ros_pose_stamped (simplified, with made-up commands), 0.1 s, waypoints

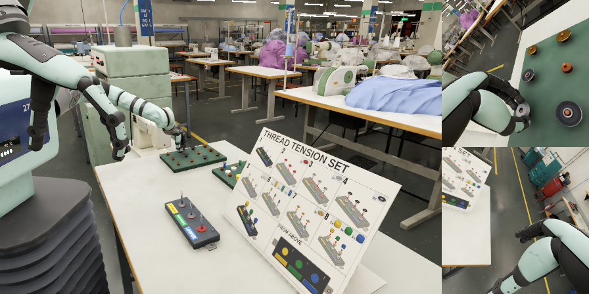R 467 -309 1225, 0 0 -100, 100 0 0, 81, tips 13 -10 103, 18 89 104, 3 90 105. L 288 633 836, 1 2 -100, -18 -98 -3, 19, tips 13 -24 104, 20 -56 105, 6 -55 106. Base. Camera 664 -575 1336, -14 92 -37, 99 15 -1
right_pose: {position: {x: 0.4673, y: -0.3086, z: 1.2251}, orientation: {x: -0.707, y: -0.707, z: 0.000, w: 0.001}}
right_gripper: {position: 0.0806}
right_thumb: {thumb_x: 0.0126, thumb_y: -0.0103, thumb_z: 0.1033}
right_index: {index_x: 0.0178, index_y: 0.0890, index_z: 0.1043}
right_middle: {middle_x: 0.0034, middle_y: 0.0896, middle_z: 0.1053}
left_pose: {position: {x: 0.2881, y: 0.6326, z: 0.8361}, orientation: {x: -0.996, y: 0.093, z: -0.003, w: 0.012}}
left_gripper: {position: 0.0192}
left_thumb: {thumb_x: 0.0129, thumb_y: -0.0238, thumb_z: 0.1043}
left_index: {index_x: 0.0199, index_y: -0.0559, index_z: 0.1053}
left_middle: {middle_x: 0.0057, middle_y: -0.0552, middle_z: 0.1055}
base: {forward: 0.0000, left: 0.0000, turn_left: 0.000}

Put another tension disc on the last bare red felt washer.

right_pose: {position: {x: 0.4672, y: -0.3095, z: 1.2250}, orientation: {x: -0.707, y: -0.707, z: 0.000, w: 0.001}}
left_pose: {position: {x: 0.2892, y: 0.6309, z: 0.8579}, orientation: {x: -0.996, y: 0.093, z: -0.003, w: 0.013}}
left_gripper: {position: 0.0045}
left_thumb: {thumb_x: 0.0137, thumb_y: -0.0312, thumb_z: 0.1027}
left_index: {index_x: 0.0193, index_y: -0.0523, index_z: 0.1045}
left_middle: {middle_x: 0.0056, middle_y: -0.0520, middle_z: 0.1035}
base: {forward: 0.0001, left: 0.0000, turn_left: 0.000}
